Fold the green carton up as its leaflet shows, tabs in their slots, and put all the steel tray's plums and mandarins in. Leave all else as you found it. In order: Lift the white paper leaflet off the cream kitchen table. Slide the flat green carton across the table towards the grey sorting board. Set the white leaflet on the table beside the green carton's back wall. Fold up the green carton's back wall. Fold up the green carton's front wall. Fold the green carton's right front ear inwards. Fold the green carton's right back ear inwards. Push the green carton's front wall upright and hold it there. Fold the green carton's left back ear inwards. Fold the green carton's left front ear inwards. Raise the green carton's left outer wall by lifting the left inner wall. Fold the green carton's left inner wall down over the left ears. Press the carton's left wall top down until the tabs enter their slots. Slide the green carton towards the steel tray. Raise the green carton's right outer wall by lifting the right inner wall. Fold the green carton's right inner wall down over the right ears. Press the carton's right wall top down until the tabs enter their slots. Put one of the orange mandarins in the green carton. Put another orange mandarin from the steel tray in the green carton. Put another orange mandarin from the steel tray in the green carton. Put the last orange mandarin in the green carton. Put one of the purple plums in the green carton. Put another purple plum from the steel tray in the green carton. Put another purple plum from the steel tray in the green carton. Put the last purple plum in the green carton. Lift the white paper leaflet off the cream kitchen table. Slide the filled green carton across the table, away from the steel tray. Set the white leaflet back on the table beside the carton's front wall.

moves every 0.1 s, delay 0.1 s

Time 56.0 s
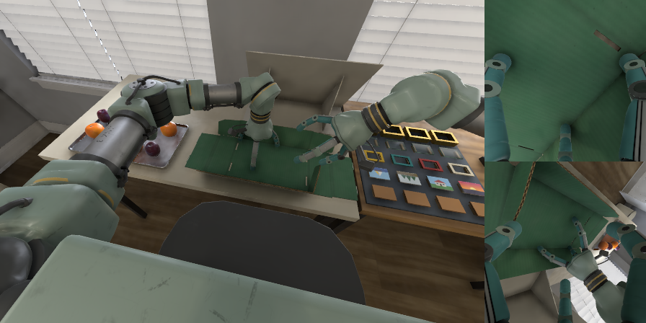C553 R546592333440579514423438517120t500430646i558534647m442533647e631550276 L512626359500600500425500566142t500583646i571459646m428459647e445562338 E512554

R531500567504500499500i503502500
R530503570504500499500t500496500i504503500m495503500 Lm506503502
R531504570504500499500
R529510566504500499500t500495500i505503500m496502500
R526519559504500499500
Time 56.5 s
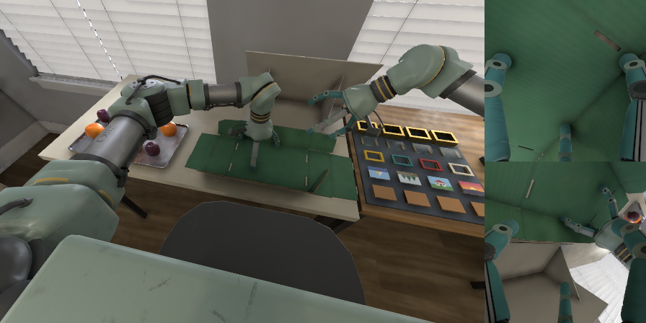C553 R560592362440578518423438513133t500426647i564537647m435537647e623550287 L512626359500600500425500566142t500582646i572459646m429459646e445562338 E512554

R518533545t500495500i504502500m496502500
R509548527t500497500 Li496510502
R499545504t500496500i504502500m496502500
R491527481501501499500 Li496510503
R484505465t500498500
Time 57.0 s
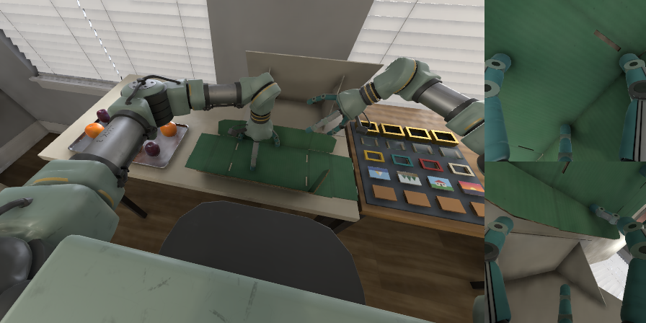C553 R564607371441578519422438511142t500419646i570541647m430540647e617557292 L512626358500600500425500566142t500583646i572459646m429459646e445562338 E512554

R479492458
R472488459 Li495510503
R465488465 Li495510503m507504503
R458490476e500494501
R452493488
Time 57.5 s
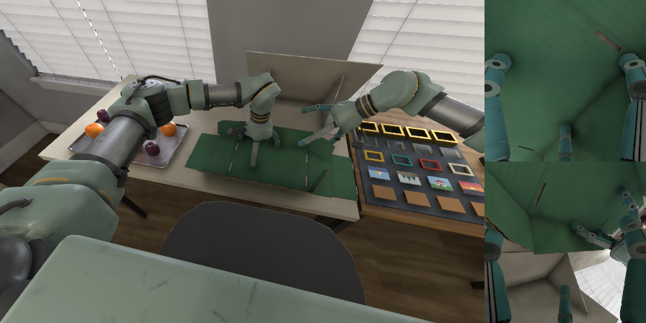C553 R553603357442578521422439511142t500417646i571541647m429541647e624556285 L512626359500600500425500566142t500583646i571459646m428459646e445562338 E512554

R451495502t500502501
R452498514
R462500518
R476500514t500503501 Li495510504
R494491503
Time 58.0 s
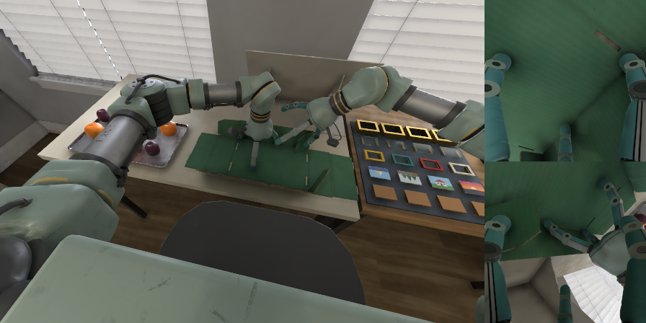C553 R537602360441579520422439512142t500418646i571541647m429541647e616555294 L512626359500600500425500566142t500583646i572459646m429459646e445562338 E512554

R510476491
R523462481500499498500t500502501 Li494510504m507504504
R531456475500496495500
R526467468499491488500t500501500 Li494510503
R513487460497484479500t500499500
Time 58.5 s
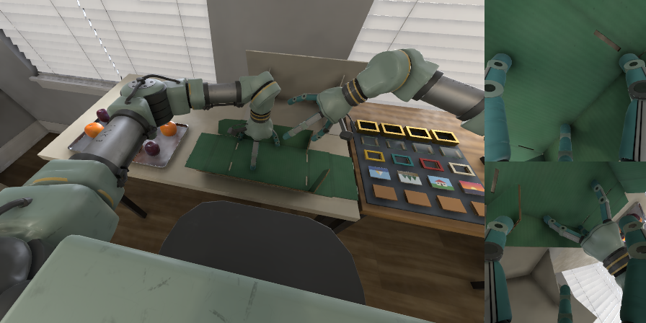C553 R545590353444581519419442509142t500420647i571541647m429541647e622546288 L512626359500600500425500566142t500583646i571459647m429459647e445562338 E512554

R500507452496479471500t500498499 Lm508503503
R493518448496476466500
R489524447497476464500
R487526447497475464500 Lm508503502
R477524458497479470500
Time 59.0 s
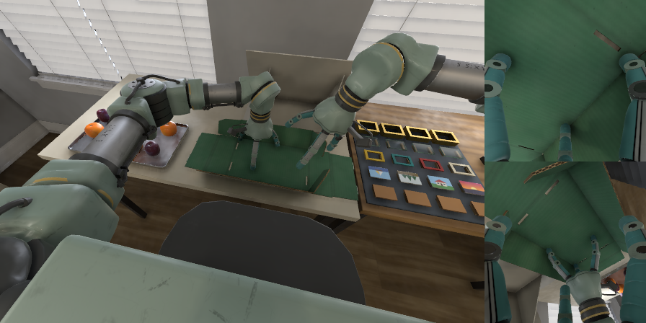C553 R544597333481598503403482482142t500418646i571541647m429541647e614533294 L512626359500600500425500566142t500582646i571459646m429459647e445562338 E512554

R463520476498486479500
R460514492
R470508499499497495500
R484503501
hold
